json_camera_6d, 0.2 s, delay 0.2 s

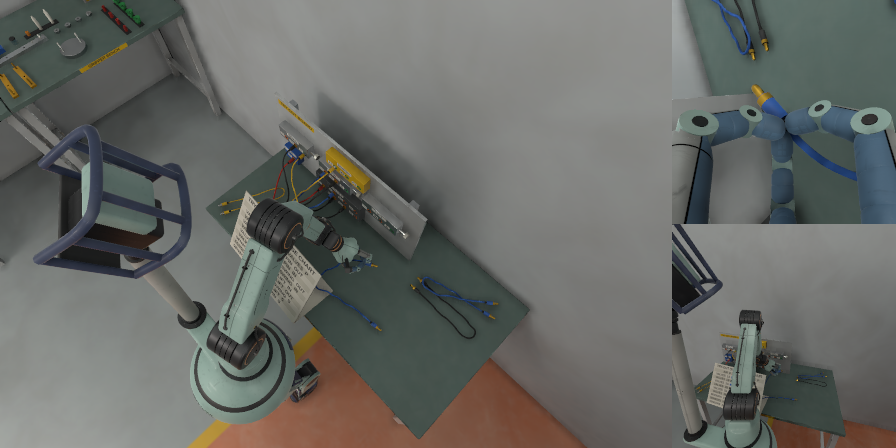R 101 134 1426, 65 45 62, -72 10 68, 2, tips 0 -8 131, 11 4 133, -8 3 134. Base. Camera 2278, -2 -43 -90
{"arm": {"position": [0.101, 0.134, 1.426], "rotation": [-0.244, 0.888, -0.391, -0.722, 0.102, 0.684], "gripper": 0.002, "thumb": [0.000, -0.008, 0.131], "index": [0.011, 0.004, 0.133], "middle": [-0.008, 0.003, 0.134]}, "base": [0.000, 0.000, 0.000]}

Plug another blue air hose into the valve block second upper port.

{"arm": {"position": [0.063, 0.062, 1.482], "rotation": [0.084, 0.915, -0.395, -0.762, 0.314, 0.566], "gripper": 0.000, "thumb": [0.000, -0.002, 0.127], "index": [-0.002, -0.001, 0.123], "middle": [0.006, -0.003, 0.123]}, "base": [0.000, 0.000, 0.000]}
